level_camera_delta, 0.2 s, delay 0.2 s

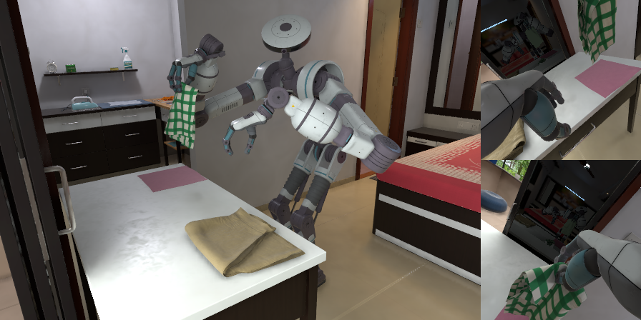R -258 131 1436, -27 94 -21, -74 -34 -58, 0, tips 23 48 152, 37 66 154, 6 69 154. L -19 360 1276, -18 98 10, 95 14 29, 50, tips 21 -23 154, 30 -93 155, 6 -93 155. Base. Camera 1394, -1 30 95, 100 3 0

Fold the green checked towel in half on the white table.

R500500500t502532486i492481491m500490495 L474493508530494510501t500500500i500500500m500500500 B500500500
